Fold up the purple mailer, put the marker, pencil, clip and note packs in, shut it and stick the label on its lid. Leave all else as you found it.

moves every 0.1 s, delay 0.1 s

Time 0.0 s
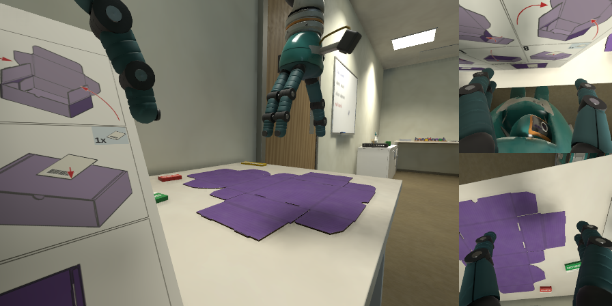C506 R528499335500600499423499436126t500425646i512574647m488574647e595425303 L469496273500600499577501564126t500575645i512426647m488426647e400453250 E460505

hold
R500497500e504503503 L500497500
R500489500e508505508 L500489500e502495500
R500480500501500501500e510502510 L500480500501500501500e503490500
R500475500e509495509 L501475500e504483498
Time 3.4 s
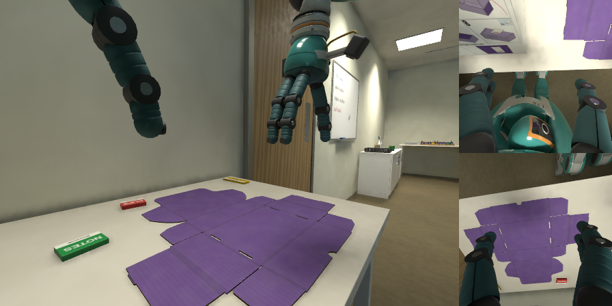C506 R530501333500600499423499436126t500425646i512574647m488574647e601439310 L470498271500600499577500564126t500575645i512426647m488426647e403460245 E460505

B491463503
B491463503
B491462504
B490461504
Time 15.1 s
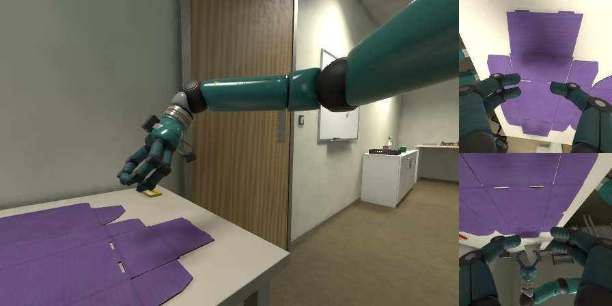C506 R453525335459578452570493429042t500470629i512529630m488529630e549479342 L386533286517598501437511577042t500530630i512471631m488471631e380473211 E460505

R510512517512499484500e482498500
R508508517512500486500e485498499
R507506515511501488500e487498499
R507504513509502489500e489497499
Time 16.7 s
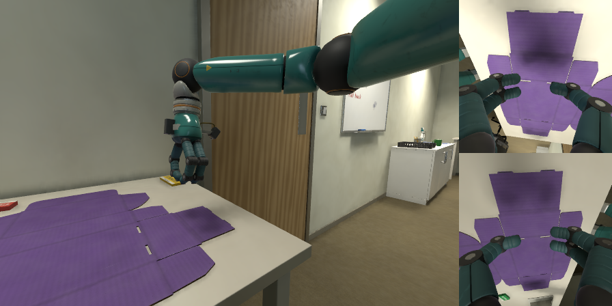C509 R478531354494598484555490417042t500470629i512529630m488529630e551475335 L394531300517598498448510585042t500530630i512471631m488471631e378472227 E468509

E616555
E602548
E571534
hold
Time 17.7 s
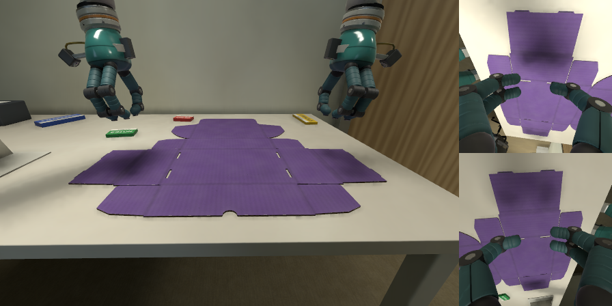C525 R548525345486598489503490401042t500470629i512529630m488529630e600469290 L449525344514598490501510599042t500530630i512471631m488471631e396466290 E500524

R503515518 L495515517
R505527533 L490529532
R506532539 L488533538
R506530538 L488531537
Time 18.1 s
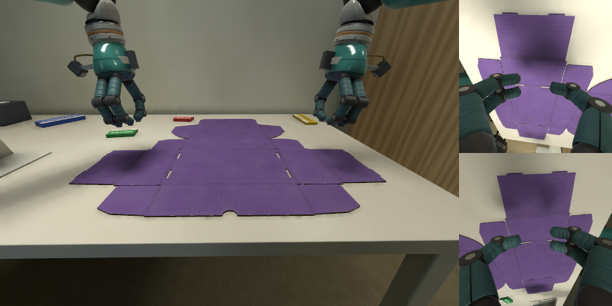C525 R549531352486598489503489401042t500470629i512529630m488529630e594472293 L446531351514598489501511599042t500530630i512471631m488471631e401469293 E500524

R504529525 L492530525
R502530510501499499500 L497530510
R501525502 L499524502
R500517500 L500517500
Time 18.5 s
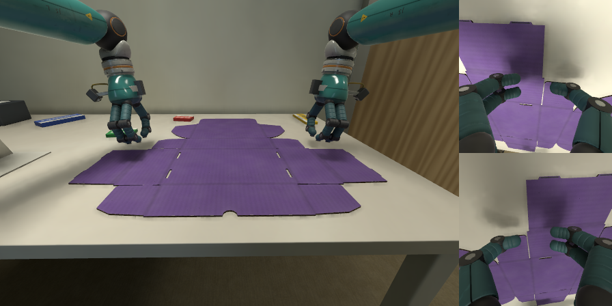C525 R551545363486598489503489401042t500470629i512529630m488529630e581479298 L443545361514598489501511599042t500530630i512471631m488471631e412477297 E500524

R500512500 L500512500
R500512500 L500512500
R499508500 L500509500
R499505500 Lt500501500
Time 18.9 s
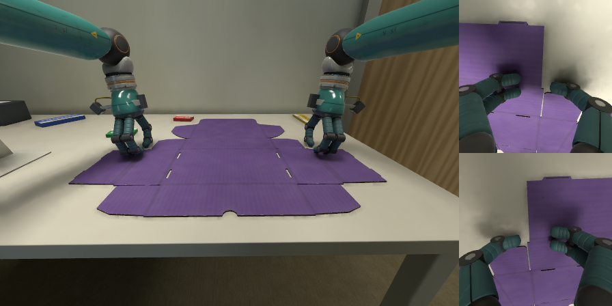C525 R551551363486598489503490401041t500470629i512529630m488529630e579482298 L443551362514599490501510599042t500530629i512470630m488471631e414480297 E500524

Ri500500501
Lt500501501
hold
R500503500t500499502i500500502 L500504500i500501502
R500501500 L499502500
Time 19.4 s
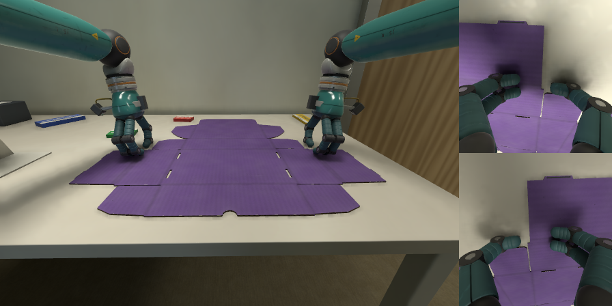C525 R551551363487599490503490401042t500470628i512529629m488529630e579482298 L443551362514599490501510600042t500530629i512470629m488471631e414480298 E500524

R500501490 L499501491t500501502
R500501477 L499502477
R501502467 L499502467i500499502
R501502464i500502502 L499502464i500498502
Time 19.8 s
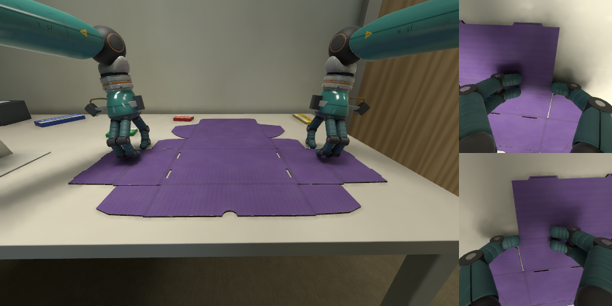C525 R551550357487599490503490401042t500469630i512528631m488529630e586481296 L443551356514599490501510600042t500531630i512473630m488471631e407479295 E500524

R501502464 L500502465
R501502465 L500503466t500499500i500497501
R501502475t500501500i500502501 L500503475
L500503488
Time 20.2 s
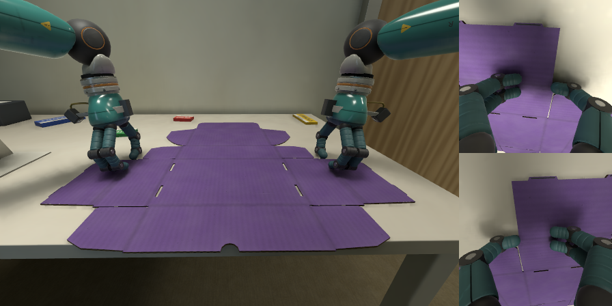C525 R551550343487599490503491401042t500469630i512528631m488529630e601481289 L443551341514599490501510600042t500531630i512472631m488471631e394478288 E500524

Ri500503501 Lt500499500i500497501
R500502499t500501500 L499502498
Rt500501500 Lt500499500i500497501
hold
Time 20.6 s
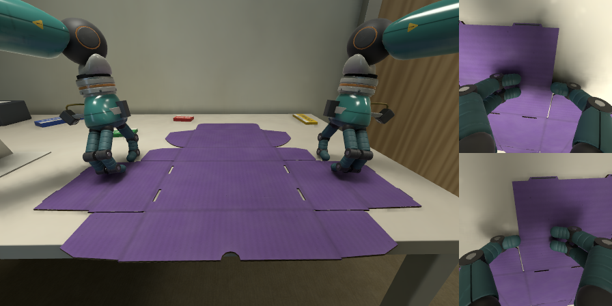C525 R551550341487599490503490401042t500469630i512529631m488529630e602481287 L443551340514599490501510600042t500531630i512471630m488471631e392478287 E500524

Li500497502
R500502497t500501500 L500502497
R500502495 L500502495t500499500
R500502495 L500502495
hold
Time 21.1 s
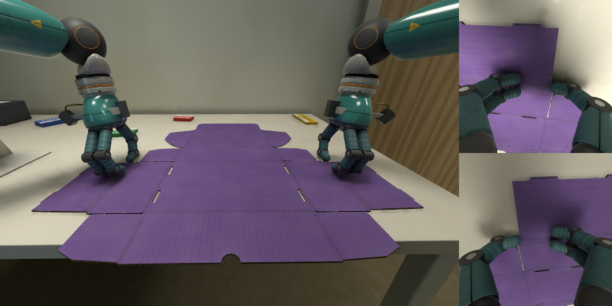C525 R551550341487599490503490401042t500470630i512529631m488529630e603481287 L443551339514599490501510599042t500530630i512471631m488471631e392477286 E500524

hold
R502491502 L498491502
R502479502500500500500 L498480506500498500500i500498501
R489474488505501500500i500500499 L506476511501488500500i500500499
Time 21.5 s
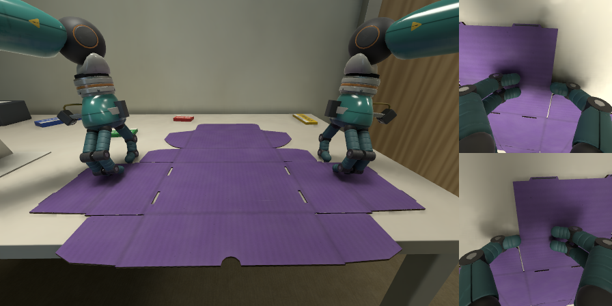C525 R551550340487599489503490401042t500470630i512530631m488529630e603480287 L443551339514598489501511599042t500530630i512470631m488471631e391477286 E500524

R475480468509501499500t500499500i500499499 L517482512501477501500t500501500i500502499
R469486458511500498500 L524487514501471501500i500502499
R467490456511500499500i500499500 L526492515500470501500
R466494455511501499500 L527495516500470501500
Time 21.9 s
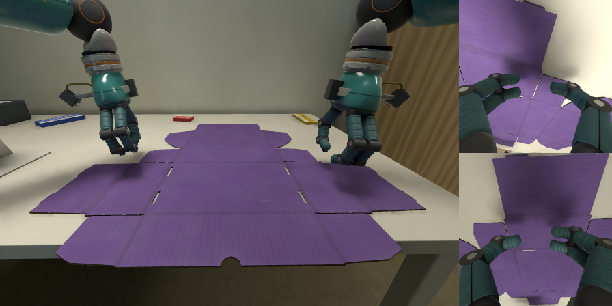C525 R543540330489599501503501400042t500470630i512530631m488529630e609475283 L448541344515599495472509595042t500530630i512470631m488471631e394474289 E500524

R467497454511501499500 L527497516501470501500
R467498454511500499500 L527499515501471501500
R466501454510500499500 L527502515501471501500
R465504456510501498500e467516521 L527503515501470501500
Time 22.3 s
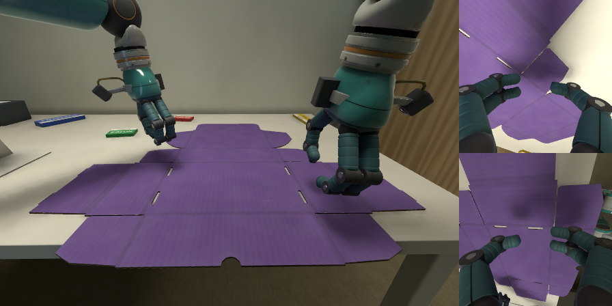C525 R529538310491598519502519402042t500470630i512529631m488529630e608476284 L460540352513599502433508573042t500530630i512471631m488471631e404474294 E500524

R464509458511501498500e455521524 L527505514501470501500
R464518463511501498500e447531522 L528507514501470501500
R467526471510501499500e447536514 L527511512501470501500
R480528485508500500500 L527515510501471501500
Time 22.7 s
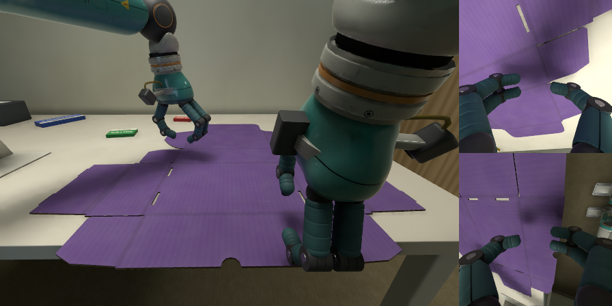C525 R516541294493594533502534406042t500470630i512529631m488529630e589487293 L471541357510599508409506542042t500530630i512471631m488471631e417475299 E500524

R494526497506500500500 L524515508501473501500
R501517501 L515516504501483501500
L505514501
L499514500500499500500
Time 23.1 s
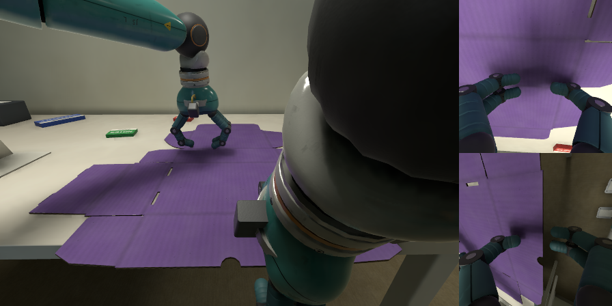C525 R508552289494590544501544410042t500470630i512529631m488529630e580496293 L482548362503599512400503501042t500530630i512471631m488471631e429478301 E500524

R499500500 L499513500
L500510499
hold
hold
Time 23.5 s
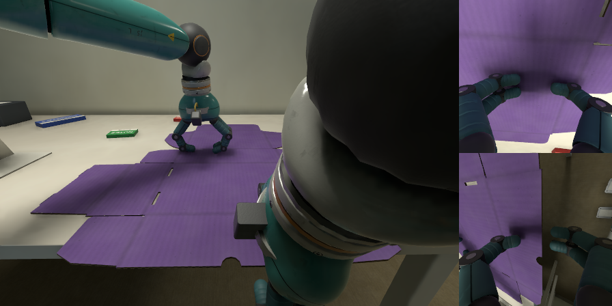C525 R508553289494590544502544410042t500470630i512529631m488529630e581496294 L482551362503599513400503499043t500531628i512471629m488471631e430480301 E500524

Lt500499502i500500502
hold
Li500500503
R500500502
R500500503
Lt500499503
Li500499504
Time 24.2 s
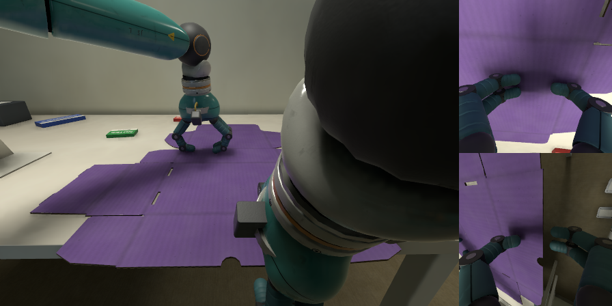C525 R508552289494590544502544410042t500470630i512529631m488529630e581496294 L482551362503599512400503499043t500531629i512471629m488471631e430480301 E500524

hold
hold
R500500514 Lt500499502
R499499525
R499493519
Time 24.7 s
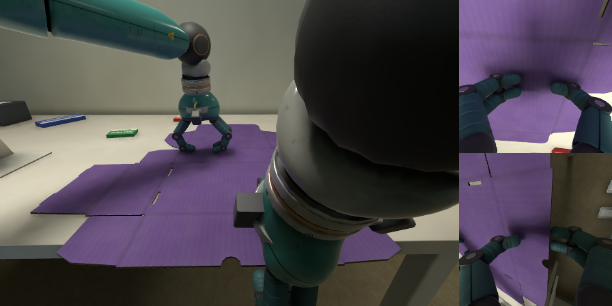C525 R508552293494590544501544410042t500470630i512529631m488529630e582496294 L482551362503599512400503499042t500530630i512471630m488471631e430480301 E500524

R499486509e501487505
R500477506497500500500e501481506
R500470507494500500500e503477505
R500464511493500500500e504473505
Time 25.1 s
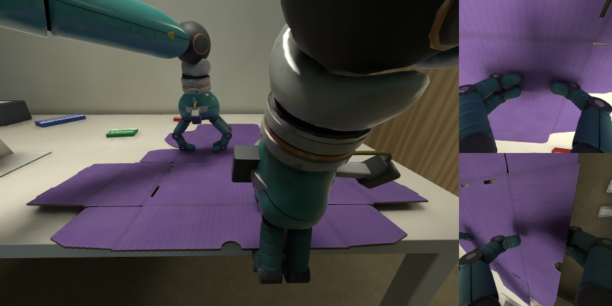C525 R508544297494591541502541409043t500470630i512529631m488530631e583489296 L482550362503599512400503499042t500530630i512471630m488471631e430480302 E500524

R499460515493500500500m500499500e505470504
R499457520494500500500e504469503
R500456524496500500500m500498500 Li500498503
R500464522497501500500
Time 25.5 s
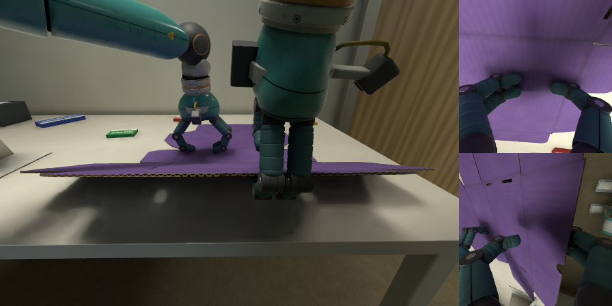C525 R508527303494594532502533405044t500470630i512530631m488531631e585477297 L482551362503599512400503499042t500530630i512471631m488471631e430480301 E500524

R500473520i500499499
R500477519m500497499
R500478519i500498499
R500479521
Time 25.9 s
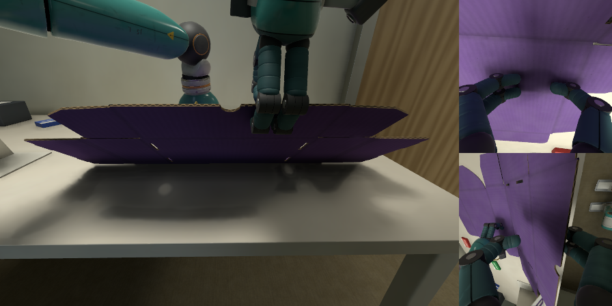C525 R508514312494595531501531405043t500470630i512530631m488530631e586469298 L482551362503599512400503499042t500530630i512471631m488471631e430480301 E500524

R500481522
R500482523
R500483522m500498499
R500490514
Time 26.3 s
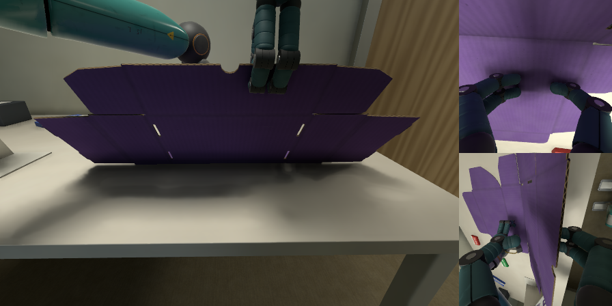C525 R508507320494595531501531405042t500470630i512529631m488529631e585464298 L482551362503599512400503499042t500530630i512471631m488471631e430480301 E500524

hold
hold
hold
R500508492 Lt500500501
R500516483 Li500497502
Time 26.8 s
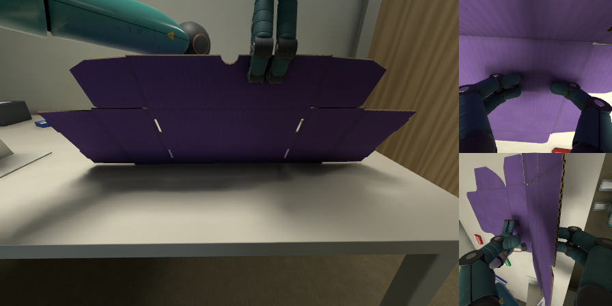C525 R508504323494595531501531405042t500470630i512529630m488529631e584463298 L482551362503599512400503499042t500530630i512471631m488471631e430480301 E500524

R500520479 L500510499500500500500
R500520480i500501500
R500522482m500499500 Li500497503
R500523483 L500507498
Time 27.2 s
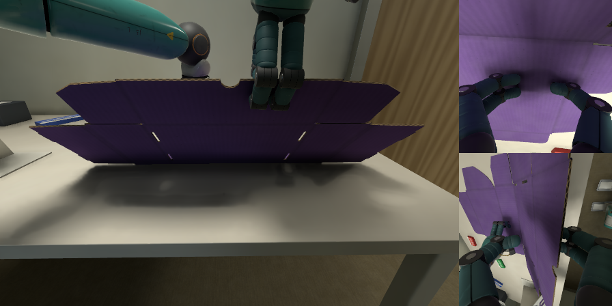C525 R508512314494595531501531405042t500470630i512529630m488528630e585467298 L482551362504599513400504499042t500530629i512471630m488471631e430480301 E500524

R500524484e500511500 L500495489502500500500
R500526484e500512500 L500480477505500499500
R500534480502500500500m500500501e499520499 L500471465503501499500i500499501
R500543477504499500500e497528497 L500473456498501500500t500500499i500502498
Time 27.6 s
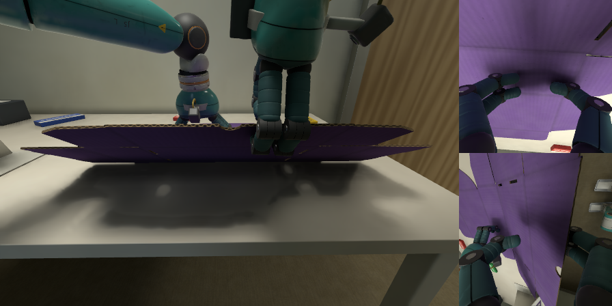C525 R508522306494595531501531405042t500469630i512529630m488528630e585472297 L482547357504599516400504499043t500530631i512468633m488471631e423477300 E500524

R501542480504499500500m500501500 L500489452494500501500
R501535487504500500500 L500505454493500501500i500502498
R500525494 L500519469495500501500
R500517500 L500525488
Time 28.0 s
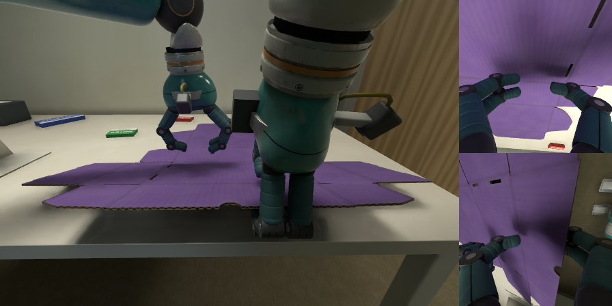C525 R508539298494593537502537407042t500469630i512529630m488529631e584484296 L482541337503599511400503500042t500530630i512470631m488471631e413474298 E500524

R500509502 L501522497
L500516500e502506500
L499514500e502505500
Ri500499500 L499516500e503506500
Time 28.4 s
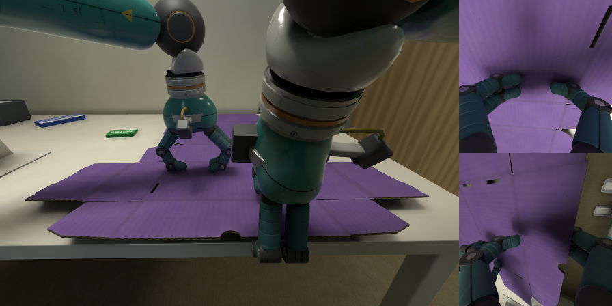C525 R508544299494593537501538407043t500469630i512530630m488530631e584487295 L482549334503599509400503500041t500530629i512472629m488471631e414477298 E500524

L499515500i500499503
R500499500m500498499
Ri500498499 L498512500499500500500t500500503
Rm500497498 Li500498504
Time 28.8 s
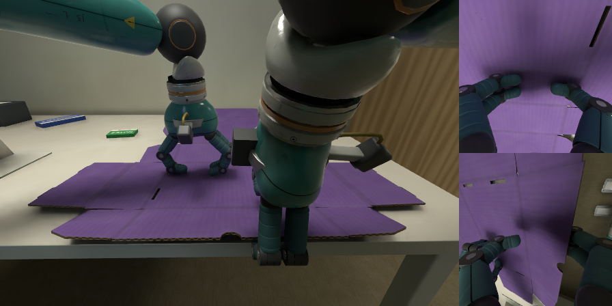C525 R508544299494592538502538407044t500469630i512530631m488531632e584488295 L482551334503600509400503500042t500530627i512472628m488471631e414478298 E500524

Lt500500504i500498505
Ri500497499
Rm500496498 Li500498505
Ri500497498m500496497 Lt500501504i500497505
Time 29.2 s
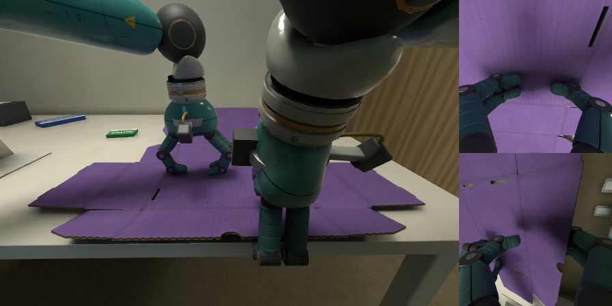C525 R508544299494592538502538407044t500469630i512530631m488531632e584487295 L482551334503600509400503500042t500530628i512472629m488471631e414478298 E500524

R499496502498500500500 Li500497505
R497488505495500500500
R495482510491500499500 Li500496505
R493480518488501496500
